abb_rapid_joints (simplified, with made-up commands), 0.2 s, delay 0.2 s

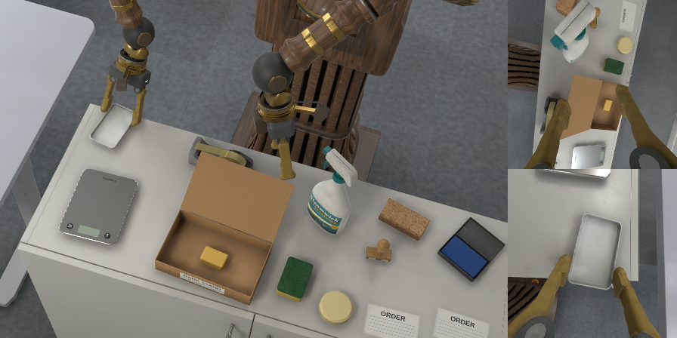R joints 121 46 -6 125 -3 36 -37, 370 -400 20, 47 -6 -88, -13 -99 0, 67. L joints 135 -14 35 81 -39 -61 -5, 499 16 255, 16 26 -95, 86 44 26, 74. Torso joints 337. Camera 1283 116 1483, -51 -10 -85, -32 94 8
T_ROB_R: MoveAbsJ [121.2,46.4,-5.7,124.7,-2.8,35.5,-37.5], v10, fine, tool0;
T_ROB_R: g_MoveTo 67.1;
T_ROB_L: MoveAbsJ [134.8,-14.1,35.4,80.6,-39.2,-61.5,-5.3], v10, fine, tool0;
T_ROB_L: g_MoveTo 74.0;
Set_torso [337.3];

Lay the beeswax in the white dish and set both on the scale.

T_ROB_R: MoveAbsJ [131.4,40.9,-9.6,128.6,-0.9,29.8,-39.2], v300, fine, tool0;
T_ROB_R: g_MoveTo 59.0;
T_ROB_L: MoveAbsJ [126.4,-15.6,38.1,75.8,-54.9,-60.3,-22.4], v200, fine, tool0;
